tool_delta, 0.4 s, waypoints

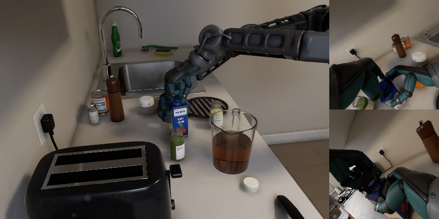R 19 440 832, 25 28 -93, -96 -3 -27, 47, tips 19 12 124, 22 74 126, 4 74 125, -12 74 123. L 21 391 839, -4 100 8, 99 3 12, 6, tips -2 -31 121, 17 -60 124, 7 -45 63, -10 -38 59. Camera 525, -2 45 89, 100 5 0

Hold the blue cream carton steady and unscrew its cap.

R495499502500499501485t500538490i498478494m500489497r499494499 L500501501500500500494t521467487i504530484m500500500r500499500
